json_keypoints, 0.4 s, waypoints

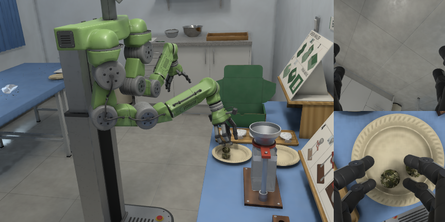R 531 -2 65, 37 -16 -91, -38 -92 0, 38, tips 18 -27 146, 18 27 147, -18 27 147, -18 -28 146. L 192 613 133, 9 33 -94, -84 -49 -25, 126, tips 18 74 147, 18 -74 147, -18 -74 147, -18 74 147. Base. Camera 551 -1264 706, -21 91 -37, 98 21 -5
{"right": {"points": [486.3, 16.6, 174.5, 542.4, 24.8, 64.7, 520.0, -29.2, 64.8], "thumb": [18.5, -27.2, 146.3], "index": [18.4, 27.2, 146.7], "middle": [-18.4, 27.2, 146.7], "ring": [-18.4, -28.0, 146.5]}, "left": {"points": [180.7, 573.4, 246.2, 130.7, 577.5, 115.0, 252.9, 648.5, 152.0], "thumb": [18.4, 74.0, 146.6], "index": [18.4, -74.1, 146.5], "middle": [-18.4, -74.1, 146.5], "ring": [-18.4, 74.1, 146.5]}, "base": [0.0, 0.0, 0.000]}

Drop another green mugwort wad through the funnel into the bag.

{"right": {"points": [486.4, 16.0, 138.0, 542.2, 24.5, 28.2, 519.8, -29.9, 28.3], "thumb": [18.5, -27.3, 146.3], "index": [18.4, 27.5, 146.8], "middle": [-18.4, 27.6, 146.6], "ring": [-18.4, -27.8, 146.7]}, "left": {"points": [180.4, 573.2, 246.3, 130.4, 577.4, 115.1, 252.6, 648.4, 152.2]}, "base": [-0.1, 0.1, 0.000]}
